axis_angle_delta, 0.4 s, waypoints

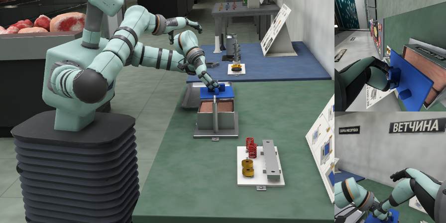R 477 -47 331, 11 74 -67, 90 21 38, 81, tips 13 -10 103, 18 89 104, 3 90 105. L 564 3 145, 66 11 -74, -16 99 1, 8, tips 13 -29 104, 20 -50 105, 3 -49 105. Base. Camera 890 -1468 558, -31 90 -31, 95 31 -6

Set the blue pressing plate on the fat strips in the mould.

right position: 0.0 0.1 0.0; rotation: -0.86 -0.51 -0.02 0.1
left position: -0.2 -0.2 -2.9; rotation: -0.51 0.40 -0.76 0.2; gripper: 0.0; thumb: 0.2 -2.5 -1.1; index: -0.2 1.4 -0.6; middle: 0.1 1.3 -0.6
base: 0.0 0.1 0.0
